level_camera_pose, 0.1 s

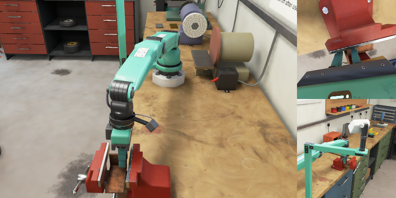R -74 554 547, -3 99 -10, -4 -10 -99, 26. Camera 647, 0 53 85, 100 0 0
R481638387497599490496490401026

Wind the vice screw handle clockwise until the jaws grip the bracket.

R481633387497599487497487401025
